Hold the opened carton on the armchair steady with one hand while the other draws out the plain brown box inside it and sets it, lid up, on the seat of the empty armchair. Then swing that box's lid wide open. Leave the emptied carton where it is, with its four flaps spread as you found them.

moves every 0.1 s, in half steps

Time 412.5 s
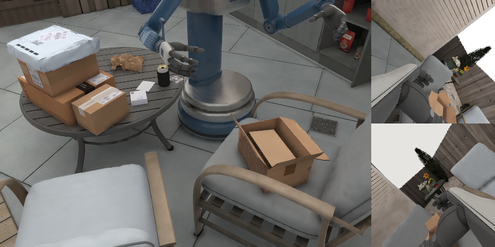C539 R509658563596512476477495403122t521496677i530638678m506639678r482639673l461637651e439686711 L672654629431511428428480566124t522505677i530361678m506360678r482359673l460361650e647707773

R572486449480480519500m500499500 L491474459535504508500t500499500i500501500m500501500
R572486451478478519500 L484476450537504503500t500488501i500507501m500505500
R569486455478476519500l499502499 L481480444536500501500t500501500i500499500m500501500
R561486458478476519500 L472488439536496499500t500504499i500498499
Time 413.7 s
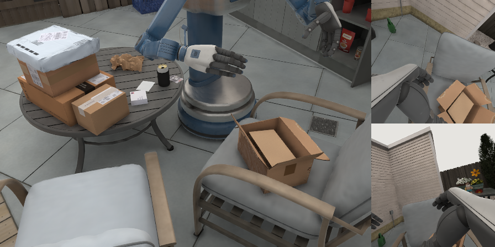C539 R546653538585550517542455421123t521495677i530638678m506638678r482640673l461636651e443679648 L647659582447562443418445516124t521506676i530361678m506361678r482360673l460361650e680670716

R545486472478476519500 L437522413529476490500e505376382
R545488474478476519500 L437524415527476491500e487376383
R545486474478476519500 L439522419525478493500e469374385
R545486474478474519500 L447520428523480493500e453394401
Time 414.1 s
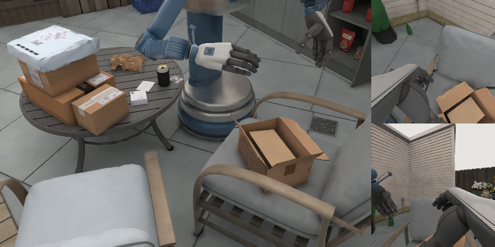C539 R555652532573564523562451439123t521495677i530638678m506638678r482640673l461636651e447670630 L635665564460576448414449491124t521506676i530361678m506361678r482360673l460361650e679644692

R545484474478474519500 L456514441520484496500e445412416
R545486476478474519500 L464512454514488496500e449428434
R544486478478476517500 L472508467510490497500e460436451
R544486478478476517500 L482504482506494499500e472458467
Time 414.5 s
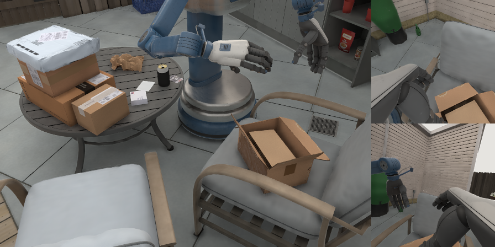C539 R563651527559576526578453460123t521495677i530638678m506638678r482640673l461636651e454659613 L629669555467582453414453479124t521506676i530361678m506361678r482360673l460361650e669628679

R544486478478476517500 L491498495e484482484
R546486478478474517500
R546486480478474517500
R544488480478474519500
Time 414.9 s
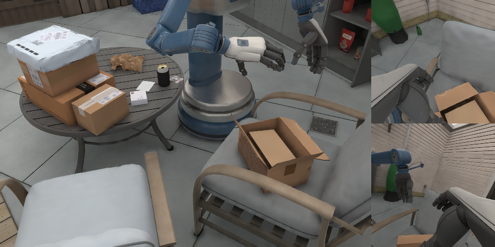C539 R571650522544587524590460483123t521495677i530638678m506638678r482640673l461636651e467650599 L629669554467582453414453478124t521506676i530361678m506361678r482360673l460361650e668626677

R542488481478476517500
R542486481478474517500 L498496502
R542488481476474517500
R544488482476474517500
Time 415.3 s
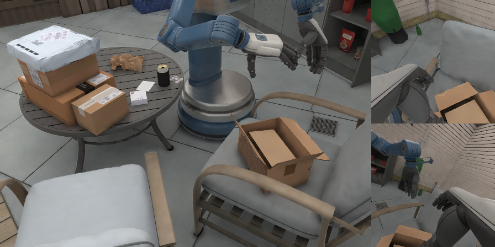C539 R579649516528594518595471507123t521495676i530638678m506638678r482640673l461636651e482642589 L628668554467582453414453478124t521506676i530361678m506361678r482360673l460361650e668626677

R542490483478474517500
R540488485480476517500
R536488485480478515500
R531490488481482512500
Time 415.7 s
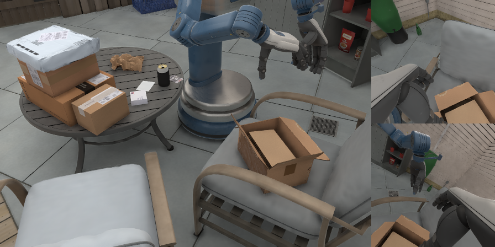C539 R586648512515599508595484527123t521495676i530638678m506638678r482640673l461636651e497633582 L628668554467582453414453478124t521506676i530361678m506361678r482360673l460361650e668626677

R525492491485484510500
R518494496489488509500
R512494498493492505500
R506496501494496503500
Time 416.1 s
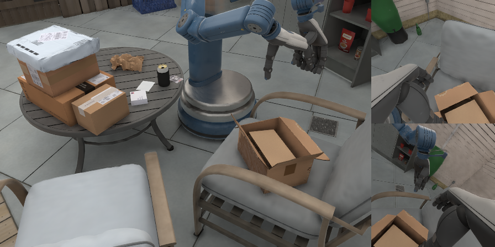C539 R589647510509600503593491535123t521495676i530638678m506638678r482640673l461636651e504628580 L628668554467582453414453478124t521506676i530361678m506361678r482360673l460361650e668626677

hold
R500496502
hold
hold
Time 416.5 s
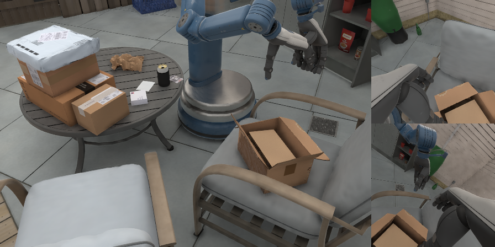C539 R589647509508600502593491536123t521495676i530638678m506638678r482640673l461636651e504628580 L628668554467582453414453478124t521506676i530361678m506361678r482360673l460361650e668626677

hold
hold
R499494508 L500496504
L501494506
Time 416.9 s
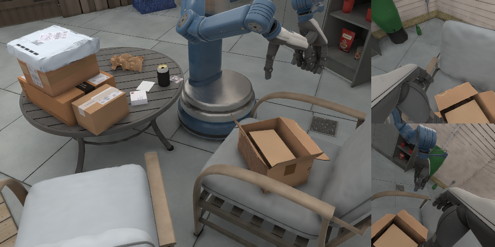C539 R589647510508600502593491535123t521495676i530638678m506638678r482640673l461636651e504628580 L628668554467582453414453478124t521506676i530361678m506361678r482360673l460361650e668626677

hold
hold
L500498502
hold
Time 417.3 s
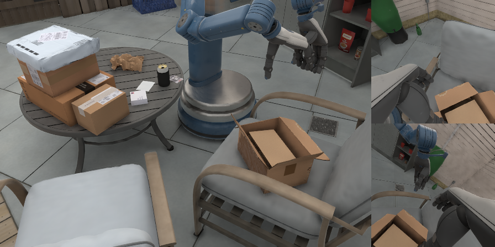C539 R589647510509600502593491535123t521495676i530638678m506638678r482640673l461636651e504628580 L628668555467582453414453478124t521506676i530361678m506361678r482360673l460361650e669626677

R501500504 L500502502
R501508504e510506497 L501510504e494512497
R501520504e510518497 L501522504e494524497
R498532502e510530497 L500532502e494534497
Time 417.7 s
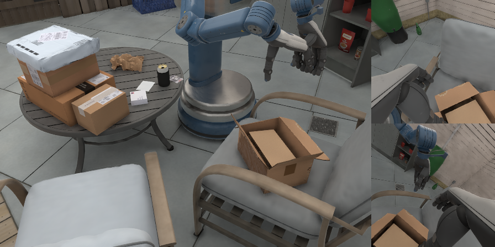C539 R589649510508600502593491535123t521495676i530638678m506638678r482640673l461636651e503630580 L628671555467582453414453478124t521506676i530361678m506361678r482360673l460361650e668628677

R500540502e510538499 L500538502e494540497
R501548504e510544499 L500546502e494546497
R501548504e510546499 L501550504e494550497
R499546504e510544499 L501548504e494548497
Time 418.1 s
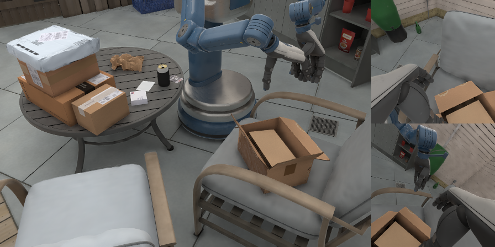C539 R589661510508600502593491535123t521495676i530638678m506638678r482640673l461636651e503640580 L629682555467582453414453478124t521506676i530361678m506361678r482360673l460361650e668637677

R498538502e510538499 L498538502e494542497
R501536504e512536498 L498536502e493540495
R501534504e512536498 L500536502e493540495
R501536504e512538498 L501536504e494540497
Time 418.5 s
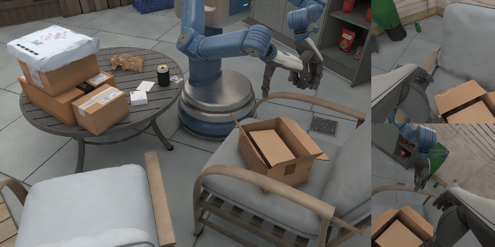C539 R589668510508600502593491535123t521495676i530638678m506638678r482640673l461636651e503648580 L628690555467582453414453478124t521506676i530361678m506361678r482360673l460361650e668646677

R500534502e512536498 L500534502e494540497
R501534504e512536498 L500534502e494540497
R501534504e510536499 L500536502e494540497
R501536504e510536499 L501536504e496538497
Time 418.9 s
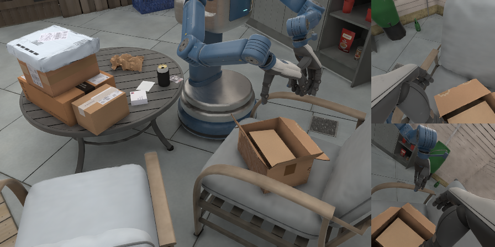C539 R589677510508600502593491535123t521495676i530638678m506638678r482640673l461636651e503656580 L628699555467582453414453478124t521506676i530361678m506361678r482360673l460361650e668654677

R498536502e510536499 L499536504e496540497
R498536502e510536497 L500534502e494540497
R500534502e510536497 L500534502e493540495
R501538504e510540499 L500540502e494544497
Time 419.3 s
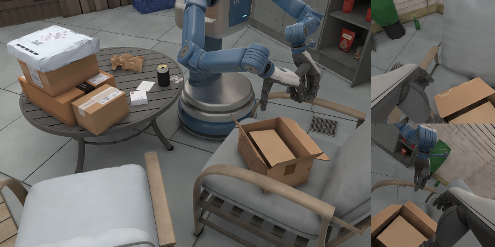C539 R589685510509600502593491535123t521495676i530638678m506638678r482640673l461636651e503664580 L628707555467582453414453478124t521506676i530361678m506361678r482360673l460361650e668662677

R501538504e510540499 L500540502e494542497
R501538504e510538499 L500538502e494540497
R500532502e510534499 L500532502e496538497
R500534502e510536499 L501536504e496540497
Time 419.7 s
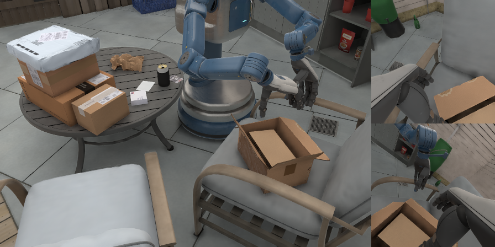C539 R589693510509600502593491535123t521495676i530638678m506638678r482640673l461636651e503673580 L628715555467582453414453478124t521506676i530361678m506361678r482360673l460361650e668671677

R500536502e510538499 L500536502e496540497
R501540504e510542499 L500540502e494542497
R499538504e510540499 L498538502e494542497
R498534502e510536499 L498534502e496540497
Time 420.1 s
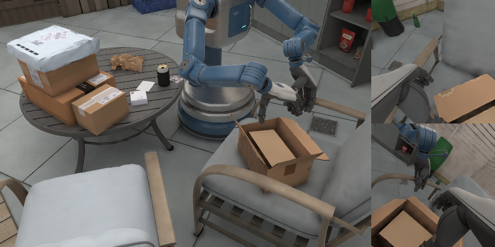C539 R589702510508600502593491535123t521495676i530638678m506638678r482640673l461636651e504681580 L628724555467582453414453478124t521506676i530361678m506361678r482360673l460361650e668679677

R500524502e510532497 L500526502e495536495
R501514504e510524497 L500516502e495526495
R501506504
hold
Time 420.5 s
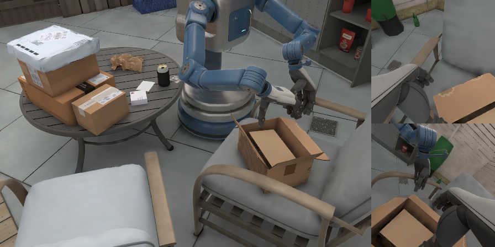C539 R589705510509600502593491535123t521495676i530638678m506638678r482640673l461636651e504687580 L628727554467582453414453478124t521506676i530361678m506361678r482360673l460361650e668684677

L501498504
hold
R500498502
R500498502 L500500502
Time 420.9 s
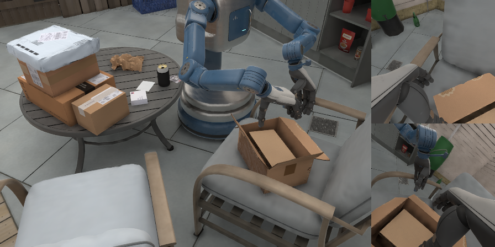C539 R589705510509600502593491535123t521495676i530638678m506638678r482640673l461636651e504687580 L628727555467582453414453478124t521506676i530361678m506361678r482360673l460361650e668684677

R500502502 L496506497
R500510502 L489514489e487490490
R500524502 L479528480e482476482
R500534502 L476536473498498500500e475468477
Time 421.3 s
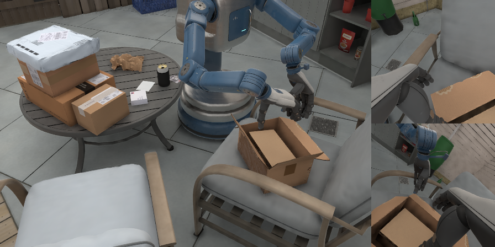C539 R589709510508600502593491535123t521495676i530638678m506638678r482640673l461636651e504688580 L625731551467582453414453478124t521506676i530361678m506361678r482360673l460361650e667682675

R502540502 L474540471e469470476
R504542501 L479538474e467474476
R502544502 L483536478e463492478
R502540502 L488532481
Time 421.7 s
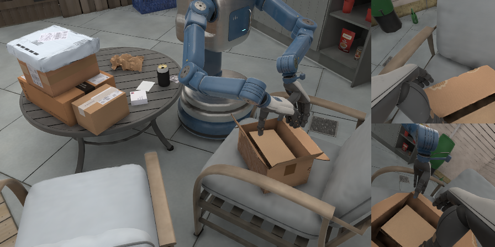C539 R590719510508600502593491535123t521495676i530638678m506638678r482640673l461636651e503692582 L621740545467582453415453478124t521506676i530361678m506361678r482360673l460361650e661677671

R502530502 L491524489
R502518502500498500500 L491516493
R500506502
hold
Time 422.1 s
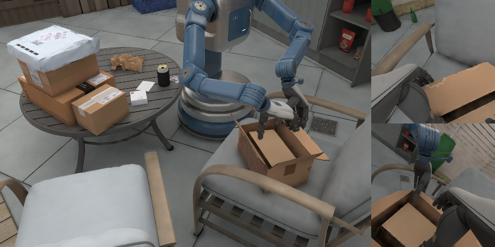C539 R590723510508600502593491536123t521495676i530638678m506638678r482640673l461636651e503693582 L620743544467582453415453478124t521506676i530361678m506361678r482360673l460361650e657679670

L500496502
hold
Lt500498500i500503500m500501500r500501500l500502501
R500502502 Lt500494500i500506500m500505500r500505500l500504502
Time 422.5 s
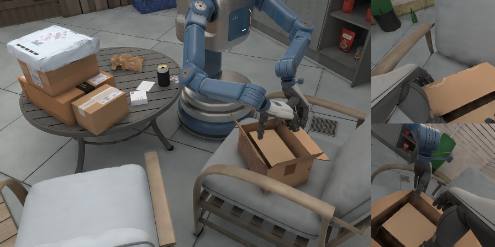C539 R590723510508600502593491536123t521495676i530638678m506638678r482640673l461636651e503694582 L620743544467582453415453478121t522505677i530363678m506362678r482361673l461362651e657679670

R501510504 Lt500491500i500509500m500508500r500508500l500507503
R501522504 Lt500490500i500510500m500510500r500510500l500508503
R500534502 Lt500490500i500510500m500511500r500511500l500509503
R500542502 Lt500490500i500510500m500511500r500511500l500509502
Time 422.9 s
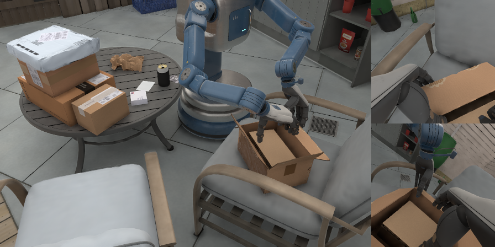C539 R590727510508600502593491536123t521495676i530638678m506638678r482640673l461636651e503696583 L620743544467582453415453478100t522495677i530374678m506373678r482372673l461372654e657679670

R500544502 Lt500501500i500510500m500511500r500511500l500510501
R498542502 Li500501500m500511500r500510500
R498544502 Lt499497500i500501500m500499500r500505500l500502500
R500538502 Lt500489500i500501500m500496500r500501500
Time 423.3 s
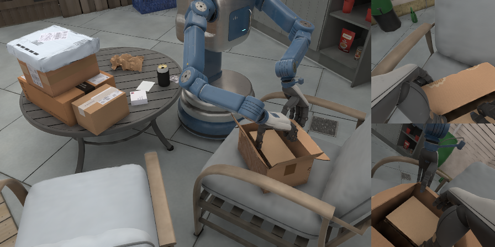C539 R590738510508600503593491536123t521495676i530638678m506638678r482640673l461636651e503699584 L620743544467582453415453478092t521494676i530379678m506382678r482384673l461381655e658679670

R500530502 Lt500486500i500504500m500496500
R496516502 Li500505500
R492504501 Lt500488500i500509500m500503500r500501500l500501500
R488494500 Lt500489500r500502500l500503500
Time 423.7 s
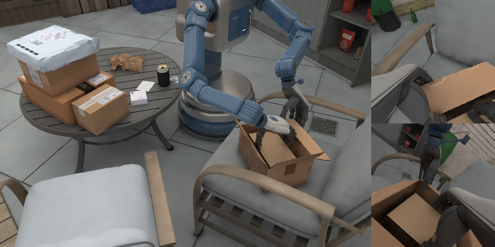C539 R589742510508600502593491536123t521494676i530638678m506638678r482640673l461636651e503701585 L620743544467582453415453478088t522490676i530379678m506382678r482384673l461381656e657679670

R486490498
R488492500
R490494499
L500498502500500498500
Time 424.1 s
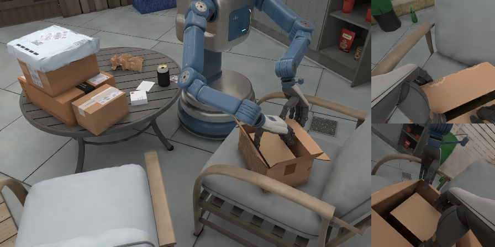C539 R587741509508600502593491536121t521496677i530638678m506638678r482640673l461636651e502701585 L620743544467582453415453478087t521490676i530379678m506383678r482386673l461384656e657679670

hold
hold
Rt500497500
Ri500505499m500506500r500503500l501502499
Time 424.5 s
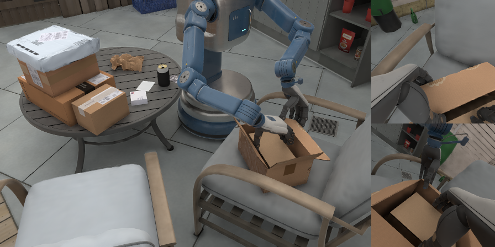C539 R587741509508600502593492536122t522496677i530639678m506639678r482640673l461636651e502701585 L620743544468582453414453478087t521490676i530379678m506383678r482386673l461384656e657679670

Ri501505499
Ri501505498m500506499r500503500
Ri501505498m500506499r500503500
Ri500505498
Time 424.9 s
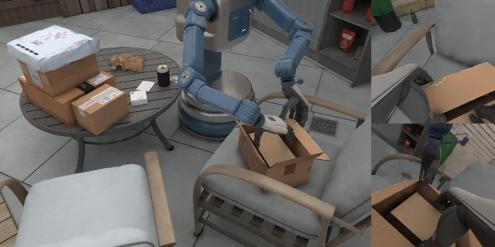C539 R586741509508600502593492536130t522496677i531646676m506647677r482644673l462636651e501701585 L620743544468582453414453478087t521490676i530379678m506383678r482386673l461384656e657679670

Ri500505498r500502500 Lt501489500i499508500
Ri500505498m500502500r500502500
Ri501505498r500502500
Ri501505498r500502500
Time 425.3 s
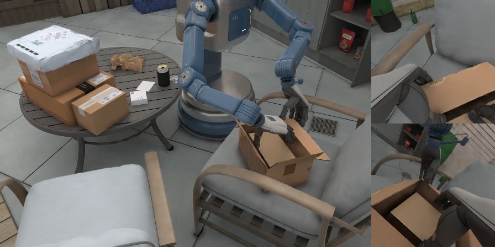C539 R586741509508600502593492536134t522495677i531651674m506650677r482646673l462636651e502701585 L620743544468582453414453478087t522490676i530379678m506383678r482386673l461384656e657679670

Ri500504499m500501501r500502500
hold
Rm500501500
Ri500502499m500501500
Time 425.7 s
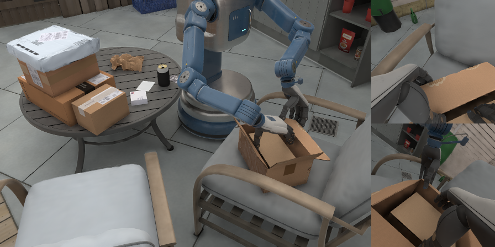C539 R586741509508600502593492536137t522495677i531656673m506651678r482648673l462636651e502701585 L620743544468582453414453478087t522490676i530379678m506383678r482386673l461384656e657679670

Ri501505498l498506497
R501500504t500498499
R502506504500502500500
R504512503i500502500l499505498
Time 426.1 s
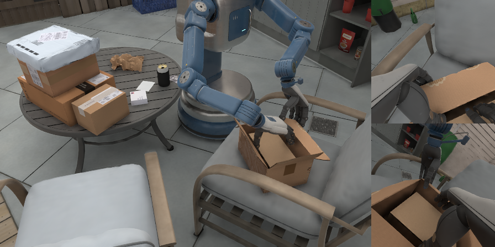C539 R587742509508600502593492536137t521494677i532661671m506652678r482648673l461639650e501701585 L620743544468582453414453478087t522490676i530379678m506383678r482386673l461384656e657679670

R504518503
R503522506i500502499l499506497
R502524504500502500500i500505498l498508495
R500526502i500504498
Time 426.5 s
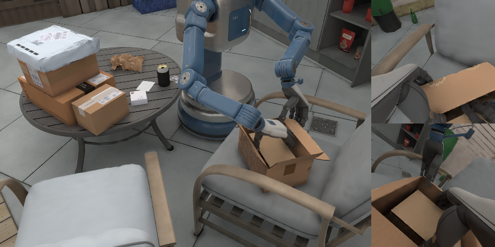C539 R588747509508600503593491535137t521493676i532666669m506652678r482648673l460646646e502703586 L620743544468582453414453478087t522490676i530379678m506383678r482386673l461384656e657679670

R500526502i500503499l499505497
R498528502i500503498m500498500
R498526502m500496500
R498520502i500502499m501495501r501496501
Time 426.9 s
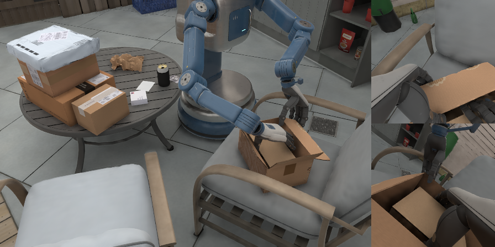C539 R588753509509600503593491535137t521493676i532669667m506652677r482650672l459649644e502705587 L620743544468582453414453478087t522490676i530379678m506383678r482386673l461384656e657679670

R498512502i500500501r501494501
Rm501495502r501493501
Ri500499500m500495502r501493502
Ri500502499r500493502
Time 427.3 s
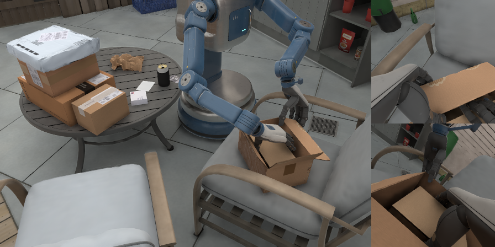C539 R588753509510600502593490535137t521493676i532665670m506650678r483648673l459649644e503706587 L620743544468582453414453478087t522490676i530379678m506383678r482386673l461384656e657679670

Rm499497501
Rt501511500i500505497m499499500r499495502
Rt503525503i500501499m499500500r499496502
Rt503527503i500503498m499501499r499496502
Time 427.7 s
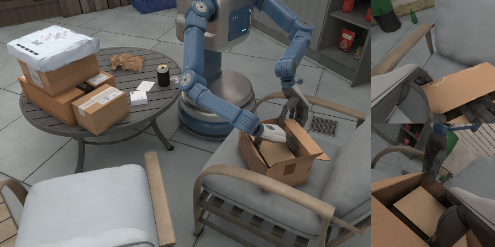C539 R588753509510600502593490535137t522501677i532666669m505653678r482650673l459650644e502706587 L620743544468582453414453478087t522490676i530379678m506383678r482386673l461384656e657679670

Rt504526503m500500499r500495501
Rt504526502m500498499r501492501 Lt502489500
Rt505526502i501506497m501494500 L498498502
Rt505527502m501490502r502488503
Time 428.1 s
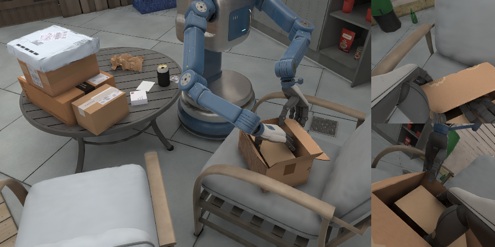C539 R587753509508600502593492536137t524505679i532670667m505656676r482652671l459650644e503705587 L620743544468582453414453478087t522489676i530379678m506383678r482386673l461384656e657679670

Ri502505497m502488503r502486503
Rt504526501i500498501
L498498502
hold
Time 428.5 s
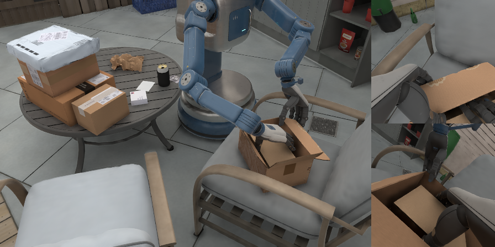C539 R587753509507600502593492536137t526505680i533671666m506655677r483652671l459650644e503705587 L620743544467582453414453478087t522489676i530379678m506383678r482386673l461384656e657679670

L500498502
hold
Rt500496498i500499501m499494502r499494502
Rt500498498m498491502r499491503
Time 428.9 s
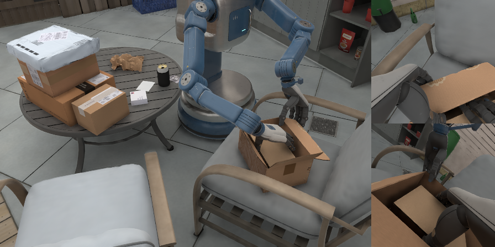C539 R588753509508600502593492536137t526502679i533671667m506654677r482651672l459650644e503705587 L620743544467582453414453478087t522489676i530379678m506383678r482386673l461384656e657679670

Rm498488503r498488503
Rt500501499m499487502r499488503
Rt500501499r500489502
Rt500503499m502491501r502492502
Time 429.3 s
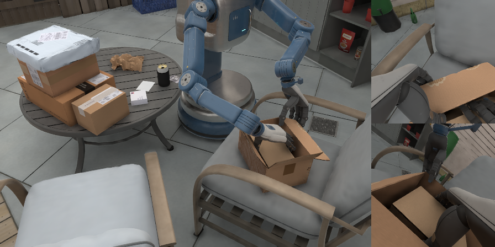C539 R588753509510600502593490536137t526496676i533669668m504648678r481644673l459650644e503706587 L620743544467582453414453478087t522489676i530379678m506383678r482386673l461384656e657679670

Rt500505499m503495500r503496501
hold
hold
hold
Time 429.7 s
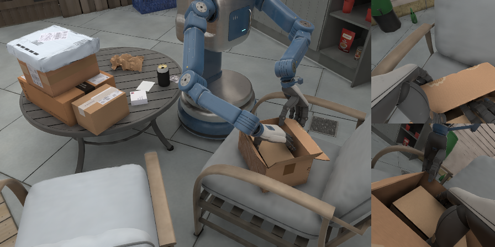C539 R588754509510599502593490535137t527498675i533669668m506649678r483646673l459650644e502706588 L620743544467582453414453478087t522489676i530379678m506383678r482386673l461384656e657679670

R499496504 L500498502
R499492504
R496480502499496504500
R496468502498492502500
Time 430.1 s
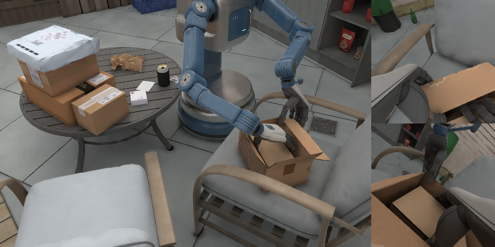C539 R587753509509600502593491537137t528497675i533669668m507649678r483645673l459650644e502706587 L620743544467582453414453478087t522489676i530379678m506383678r482386673l461384656e657679670

R498448500498490502500t499505500m499504500r499503499
R496434502500490502500t499508500m498507500r498506498e516462482
R498414500t499509500m497508499r497508497
R498408502500498500500t500508499
